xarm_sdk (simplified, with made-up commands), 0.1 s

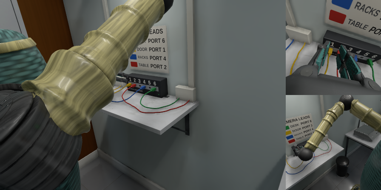R 670 330 108, 89 6 -46, 7 -100 0, 31. Camera 41 -528 400, 62 69 -36, 71 -69 -11
arm.set_servo_cartesian([669.8, 330.3, 107.7, -179.7, -62.5, 3.6])
arm.set_gripper_position(237)

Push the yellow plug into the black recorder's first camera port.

arm.set_servo_cartesian([645.9, 308.8, 140.5, -179.8, -60.5, 3.2])
arm.set_gripper_position(540)
